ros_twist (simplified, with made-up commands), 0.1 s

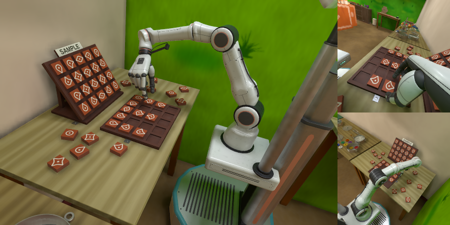R 559 4 69, -32 2 -95, 5 100 1, 34, tips 21 29 177, 21 105 178, 9 63 92, -14 60 81, -31 58 74. Base. Camera 229 924 602, 19 -82 -55, -94 -31 14

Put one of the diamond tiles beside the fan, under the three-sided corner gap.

twist: {linear: {x: 0.148, y: -0.142, z: 0.020}, angular: {x: 0.00, y: -0.28, z: -0.56}}
gripper: {position: 0.037}
thumb: {thumb_x: 0.000, thumb_y: 0.000, thumb_z: 0.000}
index: {index_x: 0.000, index_y: 0.000, index_z: 0.000}
middle: {middle_x: 0.000, middle_y: -0.001, middle_z: 0.025}
ring: {ring_x: -0.002, ring_y: 0.002, ring_z: -0.009}
little: {little_x: 0.003, little_y: -0.004, little_z: 0.025}
cmd_vel: {linear: {x: 0.000, y: 0.000}, angular: {z: 0.00}}
